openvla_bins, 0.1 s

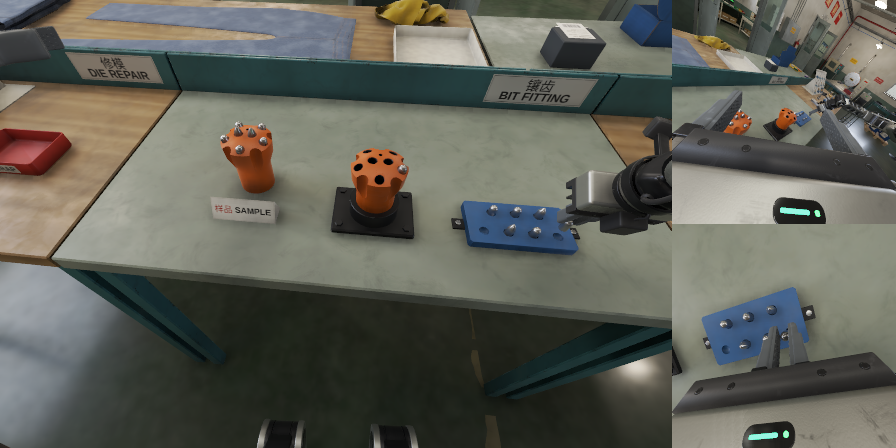R 382 -12 490, 8 23 97, 98 14 -11, 13. L -279 -170 283, 84 -38 38, 53 47 -70, 110. Base. Camera 450, 0 -61 -79

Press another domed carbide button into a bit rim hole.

113 122 120 133 127 124 25 128 128 128 128 128 128 255 128 128 128
